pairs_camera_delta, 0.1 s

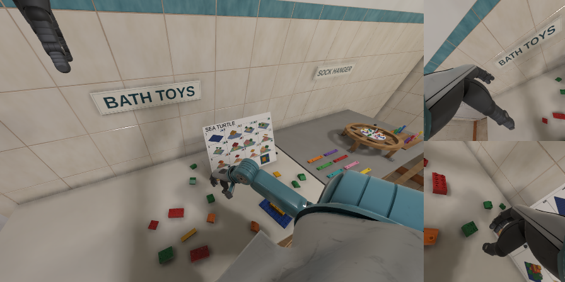R 34 213 649, 0 78 62, -67 -46 58, 38, tips 15 21 124, 24 73 125, 7 74 125. L -246 -135 231, 0 79 62, 63 48 -61, 96, tips 15 12 123, 21 -106 124, 4 -106 125. Base. Camera 634, 0 -79 -62

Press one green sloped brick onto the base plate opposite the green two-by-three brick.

R: position x=+1 y=+0 z=+0 grip=-1 thumb thumb_x=+0 thumb_y=+0 thumb_z=+0 index index_x=+0 index_y=+0 index_z=+0 middle middle_x=+0 middle_y=+0 middle_z=+0 | L: position x=+1 y=+0 z=+0 | base forward=+32 left=+39 turn_left=+0.1
